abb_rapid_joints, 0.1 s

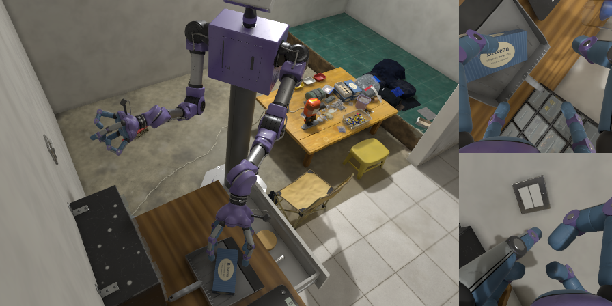R joints 21 -8 103 -46 -44 -160, 781 -345 449, 86 -49 10, -17 -48 -86, 14, tips 0 0 179, 34 0 132, 0 34 132, -34 0 132. L joints 64 1 46 17 -84 -95, 941 313 320, 63 14 -77, 33 85 42, 139, tips 0 80 179, 80 0 179, 0 -79 179, -79 0 179. Camera 1441 464 1443, -62 -22 -75, -39 92 5
T_ROB_R: MoveAbsJ [21.1,-8.1,103.3,-45.8,-44.1,-160.3], vmax, fine, tool0;
T_ROB_R: g_MoveTo 14.4;
T_ROB_R: Set_thumb [0.0,0.3,179.0];
T_ROB_R: Set_index [34.3,0.0,132.3];
T_ROB_R: Set_middle [0.2,34.3,132.4];
T_ROB_R: Set_ring [-34.4,0.1,131.8];
T_ROB_L: MoveAbsJ [63.6,1.5,46.2,17.0,-83.7,-95.5], vmax, fine, tool0;
T_ROB_L: g_MoveTo 139.4;
T_ROB_L: Set_thumb [0.0,79.8,179.1];
T_ROB_L: Set_index [79.9,-0.1,178.8];
T_ROB_L: Set_middle [0.1,-79.2,178.8];
T_ROB_L: Set_ring [-79.1,0.0,179.1];

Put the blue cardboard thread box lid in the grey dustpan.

T_ROB_R: g_MoveTo 14.9;
T_ROB_R: Set_thumb [0.0,-0.3,178.6];
T_ROB_R: Set_middle [0.1,33.6,132.5];
T_ROB_R: Set_ring [-34.5,0.0,132.3];
T_ROB_L: MoveAbsJ [65.4,1.9,47.1,20.7,-89.2,-94.4], vmax, fine, tool0;
T_ROB_L: g_MoveTo 139.6;
T_ROB_L: Set_thumb [0.0,80.0,179.0];
T_ROB_L: Set_index [80.0,-0.1,178.7];
T_ROB_L: Set_middle [0.7,-79.9,179.2];
T_ROB_L: Set_ring [-79.4,0.0,179.1];
